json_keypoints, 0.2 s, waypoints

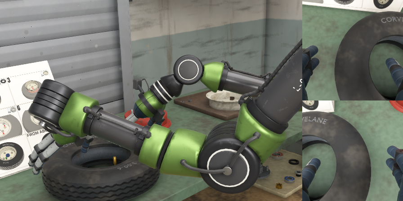R 681 214 102, 61 -1 -79, -1 -100 0, 115, tips 0 -66 146, 12 66 147, -12 66 147. L 684 440 103, 62 -1 -79, -1 -100 0, 117, tips 0 68 146, 12 -66 147, -12 -66 147. Base. Camera -150 869 505, 72 -63 -29, -66 -75 -4
{"right": {"points": [607.2, 214.9, 197.0, 681.7, 281.7, 102.3, 680.0, 146.5, 102.3], "thumb": [0.0, -66.0, 146.0], "index": [11.5, 66.2, 147.1], "middle": [-11.5, 66.2, 147.1]}, "left": {"points": [610.1, 441.1, 197.8, 683.1, 371.4, 103.4, 684.9, 508.1, 103.0], "thumb": [0.0, 67.6, 145.8], "index": [11.5, -66.2, 146.9], "middle": [-11.5, -66.2, 146.9]}, "base": [0.0, 0.0, 0.000]}

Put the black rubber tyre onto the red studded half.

{"right": {"points": [607.9, 213.5, 159.9, 682.5, 276.9, 65.1, 680.7, 147.8, 65.2], "thumb": [0.0, -57.0, 147.0], "index": [11.5, 60.2, 148.1], "middle": [-11.5, 60.2, 148.1]}, "left": {"points": [610.8, 442.6, 160.6, 683.7, 381.2, 65.8, 685.3, 502.2, 65.8], "thumb": [0.0, 51.6, 148.8], "index": [11.5, -54.2, 148.9], "middle": [-11.5, -54.2, 148.9]}, "base": [-0.1, 0.1, 0.000]}
